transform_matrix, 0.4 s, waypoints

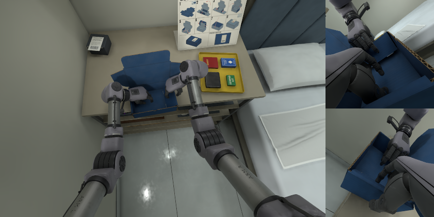R 566 -116 857, 0 0 -100, 2 100 0, 26, tips 15 17 125, 23 72 126, 5 44 74, -11 40 66, -27 37 60. L 563 29 824, 5 -33 -94, -12 93 -33, 15, tips 15 -26 124, 22 -69 126, 5 -43 74, -11 -40 66, -27 -38 59. Base. Head -9 69. Camera 216 -8 1576, 36 -5 -93, -15 -99 0
right matrix: -1.000 0.023 -0.003 0.566 0.023 1.000 0.002 -0.116 0.003 0.002 -1.000 0.857; gripper: 0.026; thumb: 0.015 0.017 0.125; index: 0.023 0.072 0.126; middle: 0.005 0.044 0.074; ring: -0.011 0.040 0.066; little: -0.027 0.037 0.060
left matrix: -0.991 -0.122 0.046 0.563 -0.131 0.934 -0.331 0.029 -0.003 -0.335 -0.942 0.824; gripper: 0.015; thumb: 0.015 -0.026 0.124; index: 0.022 -0.069 0.126; middle: 0.005 -0.043 0.074; ring: -0.011 -0.040 0.066; little: -0.027 -0.038 0.059
base: 0.000 0.000 0.000
head: -0.150 1.200

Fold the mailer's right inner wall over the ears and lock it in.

right matrix: -1.000 -0.022 -0.002 0.566 -0.021 0.995 -0.098 -0.120 0.004 -0.098 -0.995 0.852; gripper: 0.017; thumb: 0.015 0.025 0.125; index: 0.022 0.070 0.126
left matrix: -0.992 -0.120 0.043 0.558 -0.128 0.933 -0.337 0.029 0.001 -0.340 -0.941 0.813; gripper: 0.034; thumb: 0.011 -0.006 0.125; index: 0.023 -0.069 0.126; ring: -0.012 -0.040 0.066
head: -0.149 1.200
